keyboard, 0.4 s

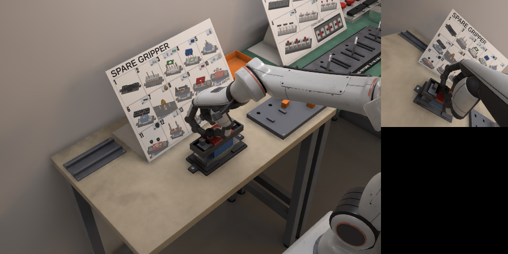R 24 848 903, 0 100 1, -66 -1 75, 1, tips 11 50 155, 38 81 157, 9 63 97, -14 59 87, -31 58 78. Base. Camera 942, -3 67 74, 100 4 0

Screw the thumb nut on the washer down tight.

> x1 thumb 7 -2 -2 index -5 2 0 middle 0 0 1 ring 0 -1 1 little 0 0 2
